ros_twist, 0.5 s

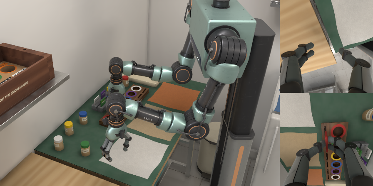R 458 -181 120, -1 0 -100, 89 -45 -1, 1, tips 0 -9 145, 12 9 146, -12 9 146. L 449 225 178, 0 0 -100, -80 -61 0, 66, tips 0 42 146, 12 -41 146, -12 -41 146. Base. Camera 410 1232 1106, -4 -84 -54, -100 4 2

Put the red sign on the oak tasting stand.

right_twist: {linear: {x: 0.000, y: 0.006, z: -0.022}, angular: {x: 0.01, y: -0.01, z: 0.00}}
right_gripper: {position: 0.000}
right_thumb: {thumb_x: 0.000, thumb_y: 0.000, thumb_z: 0.000}
right_index: {index_x: 0.000, index_y: 0.000, index_z: 0.000}
right_middle: {middle_x: 0.000, middle_y: 0.000, middle_z: 0.000}
left_twist: {linear: {x: 0.000, y: 0.000, z: 0.000}, angular: {x: 0.00, y: 0.00, z: 0.00}}
left_gripper: {position: 0.066}
left_thumb: {thumb_x: 0.000, thumb_y: 0.000, thumb_z: 0.000}
left_index: {index_x: 0.000, index_y: 0.000, index_z: 0.000}
left_middle: {middle_x: 0.000, middle_y: 0.000, middle_z: 0.000}
cmd_vel: {linear: {x: 0.000, y: 0.000}, angular: {z: 0.000}}
